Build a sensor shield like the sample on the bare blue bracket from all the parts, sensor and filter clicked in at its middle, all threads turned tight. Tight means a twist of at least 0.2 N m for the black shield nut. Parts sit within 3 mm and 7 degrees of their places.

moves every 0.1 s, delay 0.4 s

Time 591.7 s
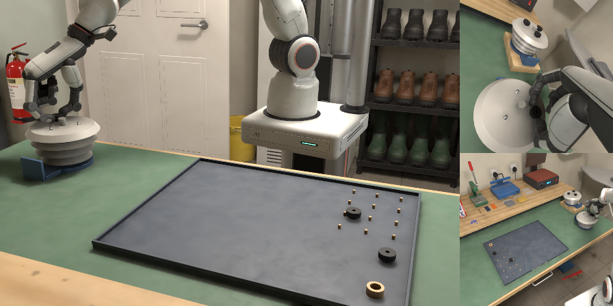C521 R396589522499600500413499451001t510549654i539580657m509563599r486558588l469557580e509482582

Rt508502499i494497498
Rt509502498i493497497
Rt510502498i494497497
Rt510504497i494496497
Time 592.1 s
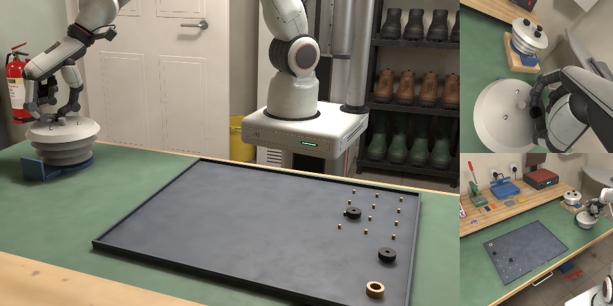C521 R396589522499600500413499451001t512549655i537581657m509563599r486558588l469557580e509482582

Rt509505498i496495498
Rt507506498
Rt504499500i499501500
Rt502496499i499504499
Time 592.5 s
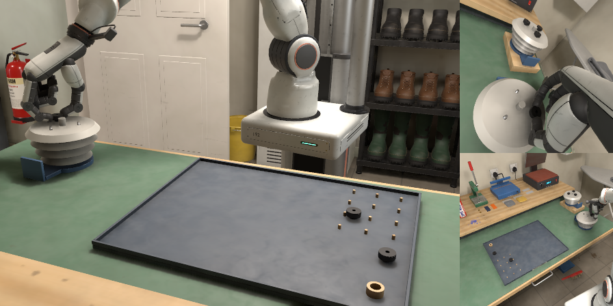C521 R396589522499600500413499451007t520544655i529584657m509563599r486558588l469557580e509482582

Ri499505499
Rt495497499i503503499
Rt489501500i510499500
Rt484505500i514495500
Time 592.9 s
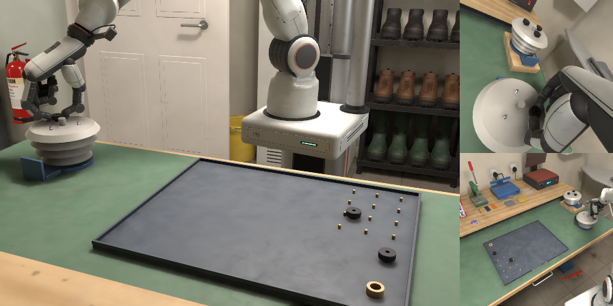C521 R396589522499600500413499451011t525542655i525586657m509563599r486558588l469557580e509482582

Rt487506500i513494500
Rt494507500i505494500
Rt502507500i499493499
Rt505508499i495492498
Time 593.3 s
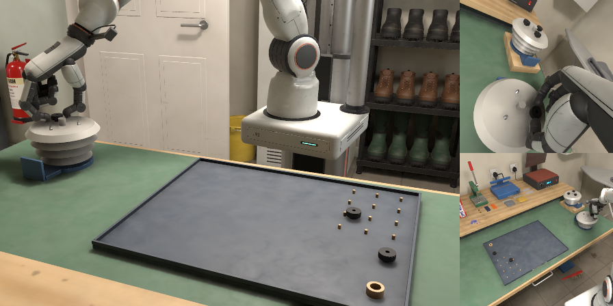C521 R396589522499600500413499451012t515541654i535587657m509563599r486558588l469557580e509482582

Rt506506499
Rt505504499i496496498
Rt506503499i496496498
Rt507502499i495497498
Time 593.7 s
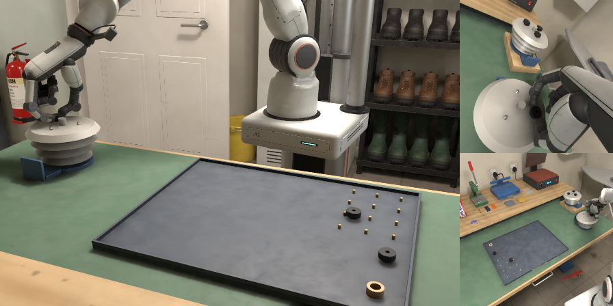C521 R396589522499600500413499451001t511549654i539580657m509563599r486558588l469557580e509482582

Rt509502498i494497497
Rt510502498i493497498
Rt510503497i493497497
Rt509505498i494496498
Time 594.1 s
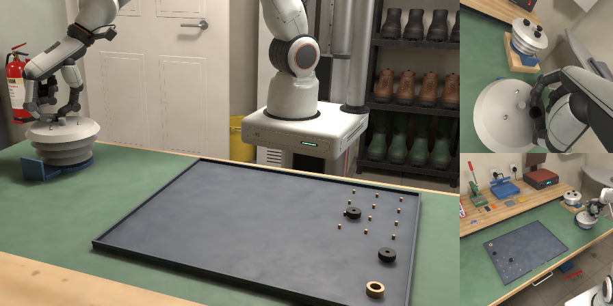C521 R396589522499600500413499451002t513548655i536581657m509563599r486558588l469557580e509482582

Rt508506498
Rt505500500i498500500
Rt503497500i499503500
Rt502496499i499505499
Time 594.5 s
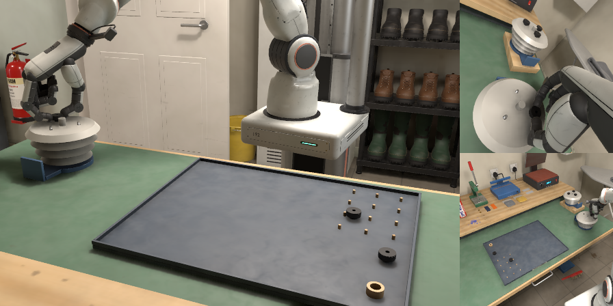C521 R396589522499600500413499451008t521544655i527584657m509563599r486558588l469557580e509482582

Rt498497499i501503499
Rt491499500i507501500
Rt486503500i513497500
Rt485506500i514494500
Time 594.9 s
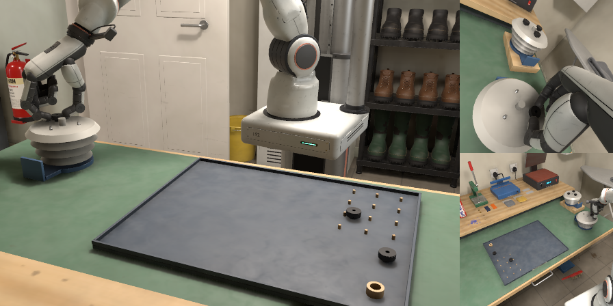C521 R396589522499600500413499451013t526541655i525588657m509563599r486558588l469557580e509482582

Rt491507500i508493500
Rt498507499i501493499
Rt504508499i496492498
Rt506508499i496493498
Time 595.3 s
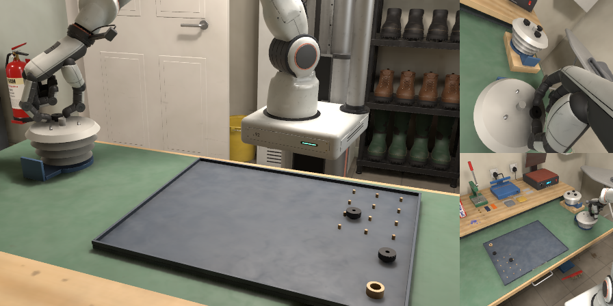C521 R396589522499600500413499451011t512542654i537586657m509563599r486558588l469557580e509482582

Rt505505499i496495498
Rt506503499i496496498
Rt507503498i495496497
Rt508502498i494497497
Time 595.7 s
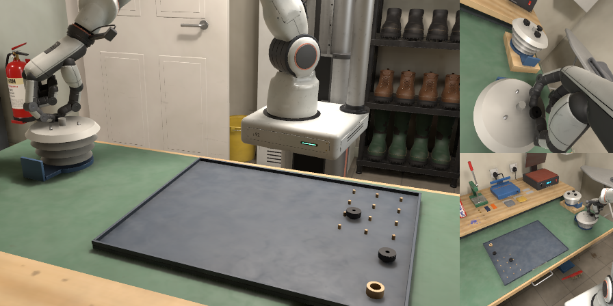C521 R396589522499600500413499451001t510549654i539580657m509563599r486558588l469557580e509482582

Rt509502498i493497497
Rt510503498i493496497
Rt510504498i494495497
Rt509505498
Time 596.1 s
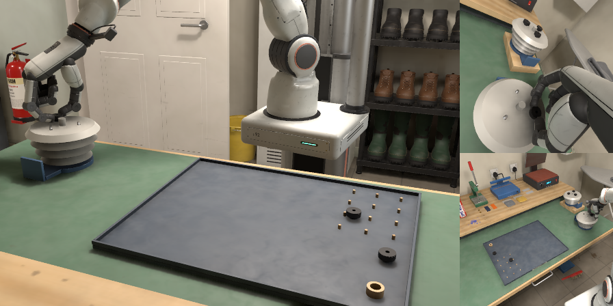C521 R396589522499600500413499451004t513547655i535582657m509563599r486558588l469557580e509482582

Rt507506498i498495498
Rt504498500i499502500
Rt502496500i499505500
Rt500496499
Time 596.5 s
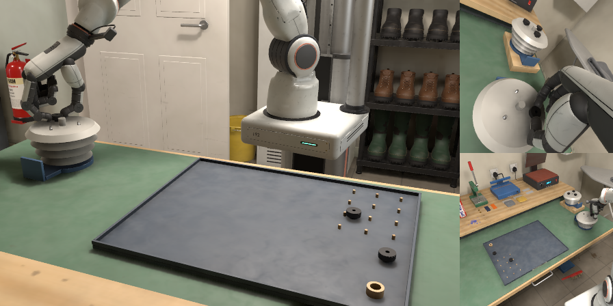C521 R395589522499600500413499451008t522544655i526585657m509563599r486558588l469557580e509482582

Rt494498500i505502500
Rt488501500i512498500
Rt485505500i515495499
Rt489507500i511493499
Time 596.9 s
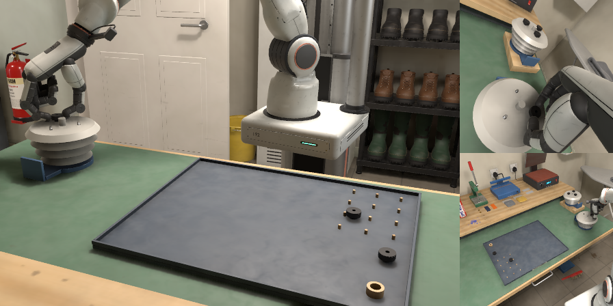C521 R396589522499600500413499451014t525540655i525589657m509563599r486558588l469557580e509482582

Rt495507499i503493499
Rt502507499i498493499
Rt505508499i495492498
Rt506505499i496494498
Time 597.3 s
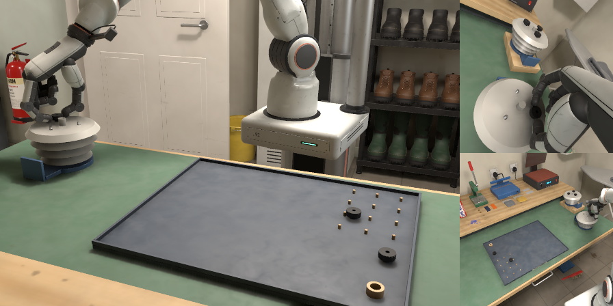C521 R396589522499600500413499451008t510544654i540585657m509563599r486558588l469557580e509482582

R501500501i495495498
Rt507503499i495496498
Rt507502498i494497497
Rt509502498i494497497
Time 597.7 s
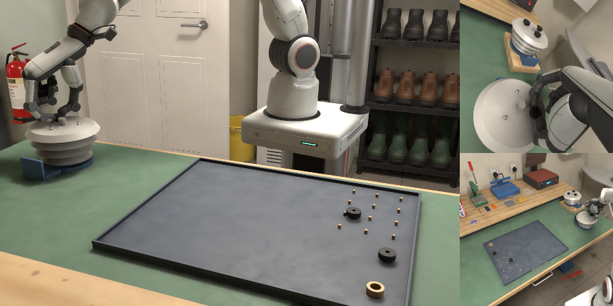C521 R396589522499600500413499451001t511549654i539580657m509563599r486558588l469557580e509482582

Rt509503498i493496497
Rt509504498i493496497
Rt508505498i495495498
Rt507505498
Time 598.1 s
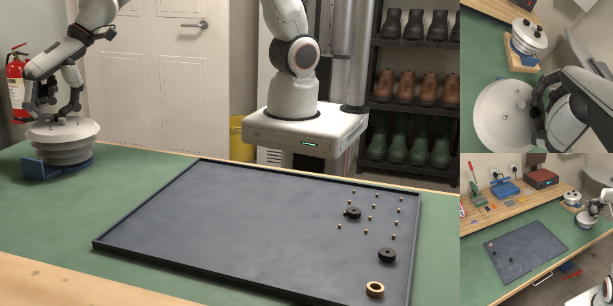C521 R396589522499600500413499451005t516546654i534583657m509563599r486558588l469557580e509482582

Rt504499500i499501500
Rt502496500i499504500
Rt501495500i499505500
Rt496496500i502503500
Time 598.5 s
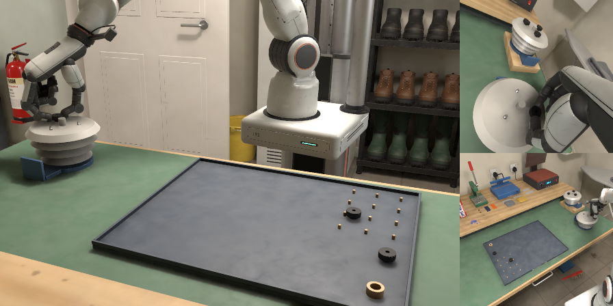C521 R396589522499600500413499451008t524544654i526585657m509563599r486558588l469557580e509482582

Rt490500500i509500500
Rt485504500i514496500
Rt486507500i513494500
Rt493507500i507493499
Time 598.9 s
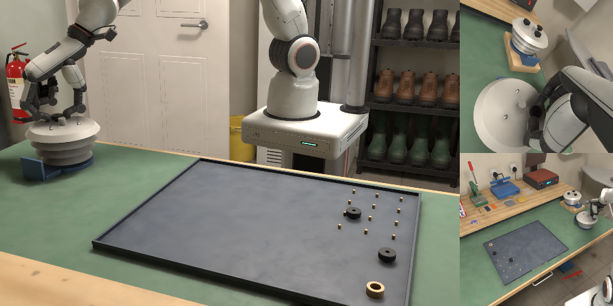C521 R396589522499600500413499451015t525540654i525589657m509563599r486558588l469557580e509482582

Rt500507499i500493498
Rt505508499i496492498
Rt506506499i495494498
hold
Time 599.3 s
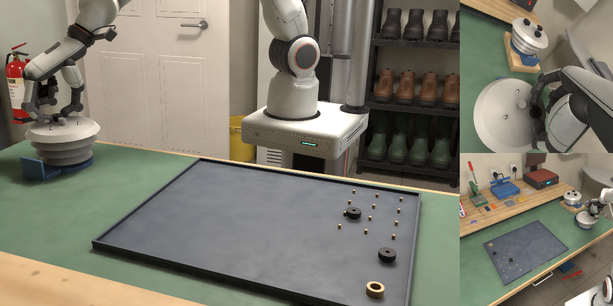C521 R396589522499600500413499451006t509546654i541583657m509563599r486558588l469557580e509482582

Rt505503499i495496498
Rt507502499i495497498
Rt508502498i494497497
Rt509502498i493497497
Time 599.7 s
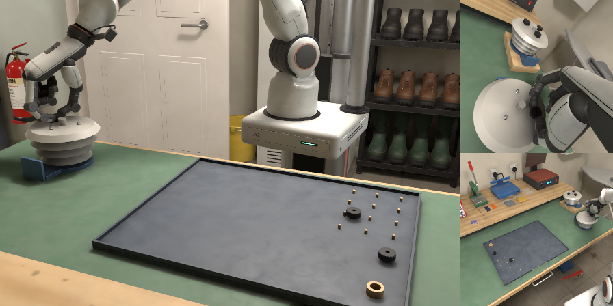C521 R396589522499600500413499451001t511550655i538580657m509563599r486558588l469557580e509482582

Rt509503497i493496497
Rt509504498i494496498
Rt508505498
Rt505500500i498500500
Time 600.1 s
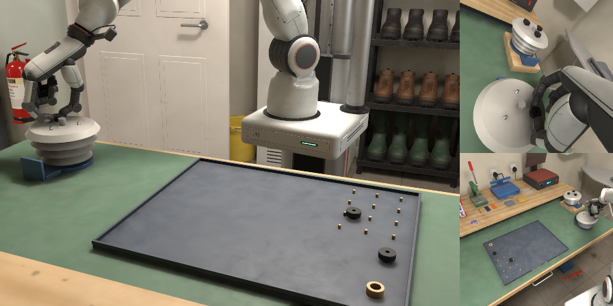C521 R396589522499600500413499451005t517546655i532583657m509563599r486558588l469557580e509482582

Rt503498500i499503500
Rt502496500i499505500
Rt499496499i501504499
Rt492498500i506501500
